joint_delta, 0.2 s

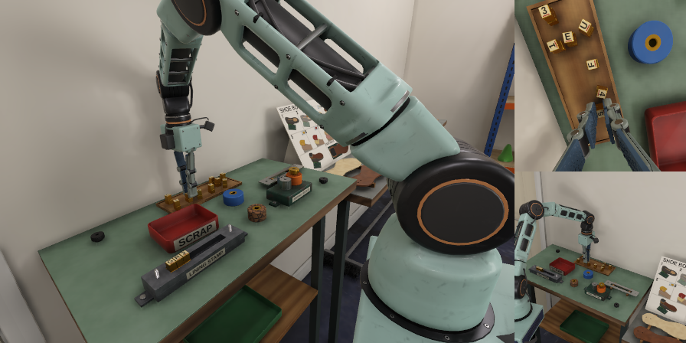R joints -8 45 -41 82 31 65 68, 574 -169 44, 0 0 -100, -96 26 0, 12. Torso joints 311. Base. Camera 92 330 343, 44 -82 -36, -89 -45 -5

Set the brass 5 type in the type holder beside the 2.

R494482493494489521508488 B500500500
